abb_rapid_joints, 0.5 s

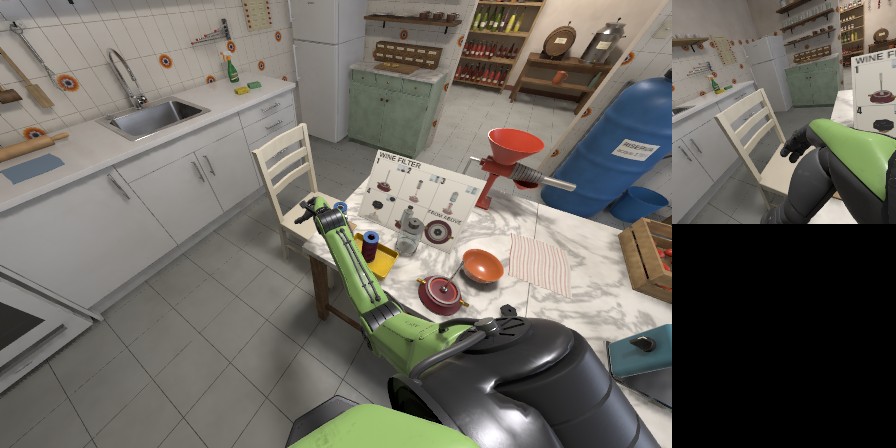R joints 23 6 84 -49 68, 694 -191 992, 57 48 -67, 64 -77 0, 73, tips 15 3 125, 24 91 125, 6 91 125, -10 40 66. Torso joints 812. Base. Camera 121 -35 1566, 61 -30 -74, -44 -90 0
MoveAbsJ [22.8,5.8,84.4,-49.5,67.7], vmax, fine, tool0;
g_MoveTo 73.5;
Set_thumb [15.0,2.5,124.6];
Set_index [23.7,90.8,125.5];
Set_middle [6.2,91.2,125.4];
Set_ring [-9.8,40.3,65.9];
Set_torso [811.8];
Set_base [0.0,0.0,0.0];

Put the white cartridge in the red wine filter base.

MoveAbsJ [19.2,14.8,85.8,-48.0,79.5], vmax, fine, tool0;
g_MoveTo 73.6;
Set_index [23.7,91.0,125.5];
Set_middle [5.9,91.2,125.3];
Set_ring [-9.9,40.5,65.7];
